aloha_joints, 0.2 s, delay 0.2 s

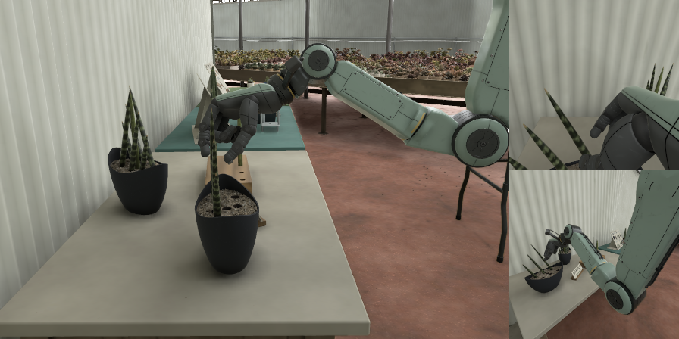R joints -4 5 117 17 -67 23, 634 144 224, 23 52 -82, 97 -16 17, 16, tips 20 31 148, 20 81 150, 8 53 88, -14 49 79. Torso joints 765. Base. Camera 360 927 437, 24 -93 -29, -97 -24 -2
[-0.072, 0.079, 2.037, 0.291, -1.174, 0.410, 0.14, 0.020, 0.031, 0.148, 0.020, 0.081, 0.150, 0.008, 0.053, 0.088, -0.014, 0.049, 0.079, 0.765, 0.000, 0.000, 0.000]

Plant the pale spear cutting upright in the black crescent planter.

[0.134, 0.083, 2.134, 0.416, -1.312, 0.342, 0.14, 0.021, 0.031, 0.148, 0.020, 0.081, 0.150, 0.007, 0.053, 0.089, -0.014, 0.049, 0.079, 0.765, 0.000, 0.000, 0.000]
